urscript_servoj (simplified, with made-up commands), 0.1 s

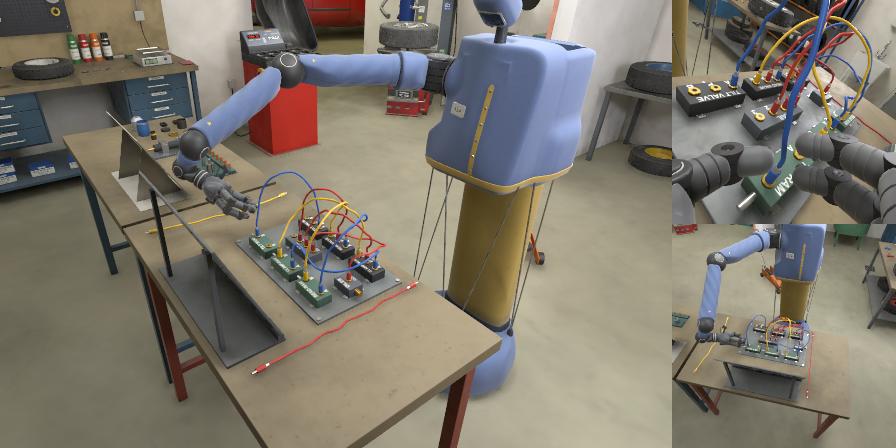R joints 97 27 -133 51 -56 94 73, 888 -227 119, -45 79 -41, 72 59 35, 16, tips 0 -20 159, 15 19 160, -15 18 160. Torso joints 697. Base. Camera 1446 938 830, -52 -68 -51, -80 60 1
servoj([1.6899, 0.4680, -2.3157, 0.8870, -0.9694, 1.6487, 1.2681])
rq_move(229)
set_thumb([0.000, -0.020, 0.159])
set_index([0.015, 0.019, 0.160])
set_middle([-0.015, 0.018, 0.160])
set_torso([0.697])
set_base([0.000, 0.000, 0.0000])

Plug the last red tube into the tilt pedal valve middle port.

servoj([1.7098, 0.4709, -2.3198, 0.9041, -0.9769, 1.6231, 1.2641])
set_thumb([0.000, -0.020, 0.158])
set_base([0.000, 0.000, -0.0003])
